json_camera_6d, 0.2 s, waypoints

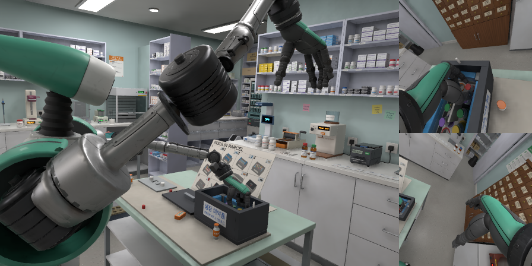R 239 -123 658, -5 99 15, 92 -1 38, 96, tips 15 -12 123, 21 106 124, 4 106 125, -13 107 122, -28 104 102. L 141 295 995, -8 100 -3, -96 -7 25, 12, tips 15 -28 124, 15 -65 126, 6 -44 69, -9 -40 62, -21 -40 56. Base. Camera 523, 4 -99 -15
{"right": {"position": [0.239, -0.123, 0.658], "rotation": [-0.379, -0.153, 0.913, 0.924, -0.014, 0.381], "gripper": 0.096, "thumb": [0.015, -0.012, 0.123], "index": [0.021, 0.106, 0.124], "middle": [0.004, 0.106, 0.125], "ring": [-0.013, 0.107, 0.122], "little": [-0.028, 0.104, 0.102]}, "left": {"position": [0.141, 0.295, 0.995], "rotation": [-0.251, -0.050, -0.967, -0.965, -0.068, 0.254], "gripper": 0.012, "thumb": [0.015, -0.028, 0.124], "index": [0.015, -0.065, 0.126], "middle": [0.006, -0.044, 0.069], "ring": [-0.009, -0.040, 0.062], "little": [-0.021, -0.040, 0.056]}, "base": [0.000, 0.000, 0.000]}

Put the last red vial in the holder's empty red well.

{"right": {"position": [0.239, -0.123, 0.658], "rotation": [-0.379, -0.154, 0.913, 0.924, -0.014, 0.381], "gripper": 0.096, "thumb": [0.015, -0.012, 0.123], "index": [0.021, 0.106, 0.124], "middle": [0.004, 0.106, 0.125], "ring": [-0.013, 0.107, 0.122], "little": [-0.028, 0.104, 0.102]}, "left": {"position": [0.141, 0.294, 0.995], "rotation": [-0.251, -0.050, -0.967, -0.965, -0.068, 0.254], "gripper": 0.012, "thumb": [0.015, -0.028, 0.125], "index": [0.015, -0.064, 0.125], "middle": [0.006, -0.044, 0.072], "ring": [-0.010, -0.040, 0.064], "little": [-0.021, -0.039, 0.058]}, "base": [0.000, 0.000, 0.000]}
